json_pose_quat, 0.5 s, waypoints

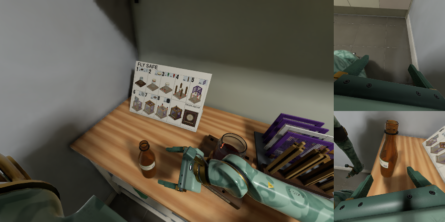R 324 133 928, -5 85 -53, 93 23 28, 95. L -97 336 468, -71 -1 -71, 12 98 -13, 110. Base. Head 28 42. Camera 150 39 1354, 66 35 -67, 47 -88 0
{"right": {"position": [0.324, 0.133, 0.928], "rotation": [0.292, -0.488, -0.726, -0.386], "gripper": 0.095}, "left": {"position": [-0.097, 0.336, 0.468], "rotation": [0.382, -0.080, -0.920, 0.037], "gripper": 0.110}, "base": [0.000, 0.000, 0.000], "head": [0.488, 0.733]}

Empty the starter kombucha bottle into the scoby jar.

{"right": {"position": [0.314, 0.162, 0.918], "rotation": [0.442, -0.550, -0.574, -0.416]}}
